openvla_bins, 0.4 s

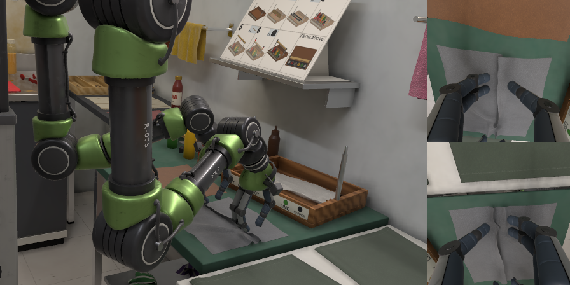R 89 188 1113, -10 95 28, -82 8 -57, 29, tips 0 -24 146, 12 22 147, -12 22 147. L -7 140 1243, -11 95 28, 82 -8 57, 29, tips 0 24 145, 12 -23 146, -12 -23 146. Base. Camera 532, 10 -95 -28

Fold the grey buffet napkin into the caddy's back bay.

127 138 131 128 128 128 73 128 127 128 128 130 128 128 130 128 127 138 131 128 128 128 72 128 129 128 128 127 128 128 126 128 128 128 128
